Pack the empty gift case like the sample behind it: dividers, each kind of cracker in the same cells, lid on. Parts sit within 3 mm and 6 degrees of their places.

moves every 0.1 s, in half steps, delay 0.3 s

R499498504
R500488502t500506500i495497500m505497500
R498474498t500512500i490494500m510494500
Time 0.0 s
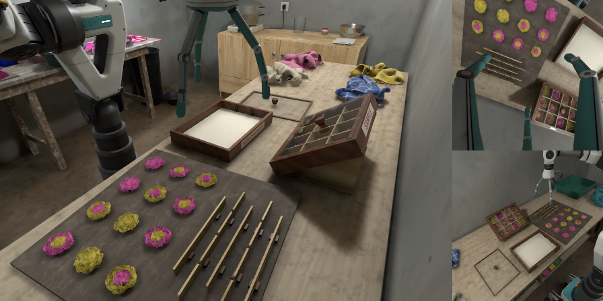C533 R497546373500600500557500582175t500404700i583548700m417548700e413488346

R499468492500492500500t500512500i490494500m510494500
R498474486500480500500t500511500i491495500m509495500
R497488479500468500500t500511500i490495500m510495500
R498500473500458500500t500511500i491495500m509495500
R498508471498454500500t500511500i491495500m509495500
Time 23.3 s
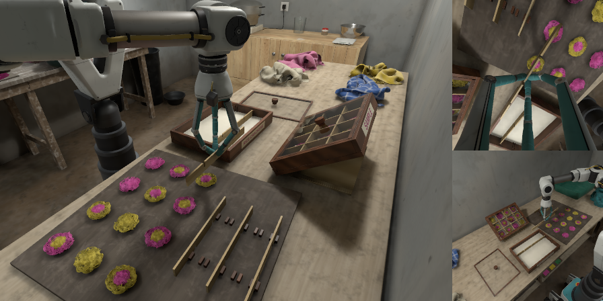C533 R494591394499600497413500549000t500492699i504503699m496503699e424511344

R488484644500504502500
R491484642500504502500
R491484642
R493482642500504502500
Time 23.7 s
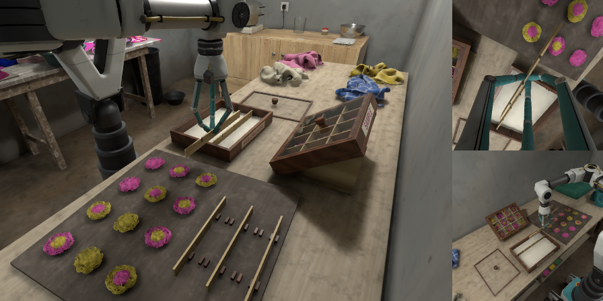C533 R492588417498600496414500551000t500492699i504503699m496503699e435507354

R493486641
R494498631
R493514612500502500500
R495528576
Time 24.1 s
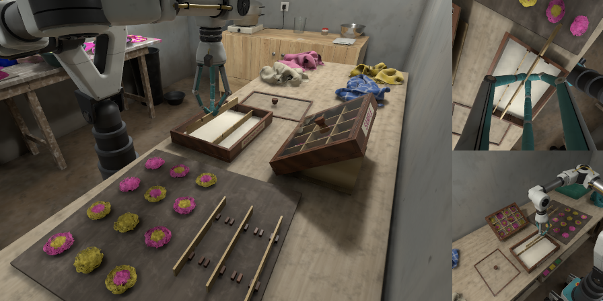C533 R491586440497600495415500553000t500492699i504503699m496503699e447505368

R496536542
R498530516
R499518506500500500500
hold
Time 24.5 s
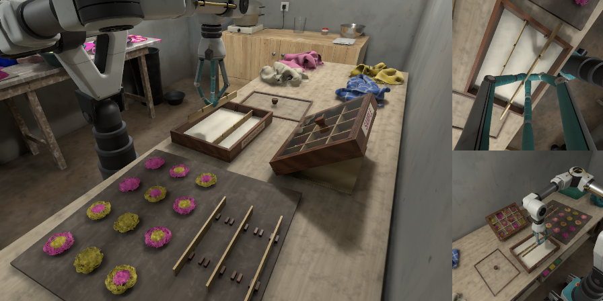C533 R490589454497600495415500553000t500492699i504503699m496503699e454505377

hold
hold
hold
hold
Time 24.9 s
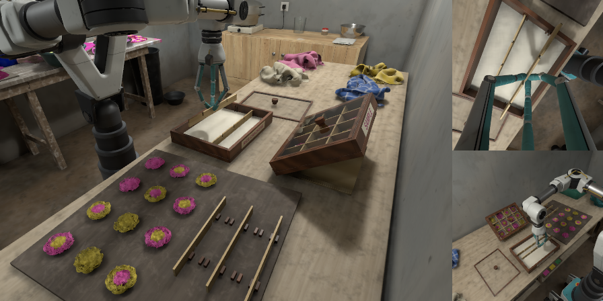C533 R490592455497600495415500553000t500492699i504503699m496503699e455507379

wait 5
R500500502
hold
hold
R501504504
R501508504498498502500
R503510507
R503512505
R501516504
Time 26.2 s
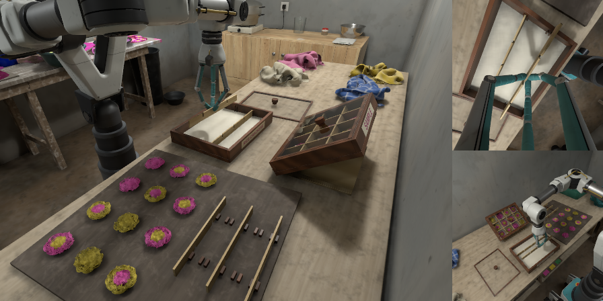C533 R490593455496600495415500553000t500492699i504503699m496503699e455508379

R499522504
R499520504
R499516506502500500500
R499512504505500497500
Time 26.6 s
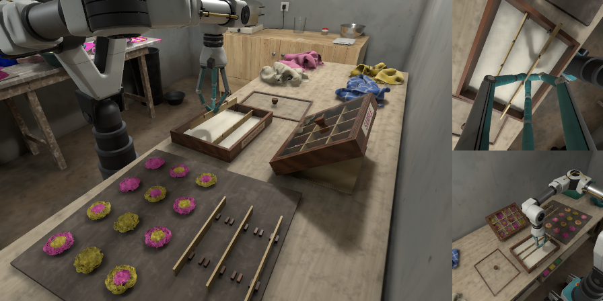C533 R491596455496600494415500553000t500492699i504503699m496503699e456509380

R498514502509500495500
R498512500509500495500
R498514498
R498518500
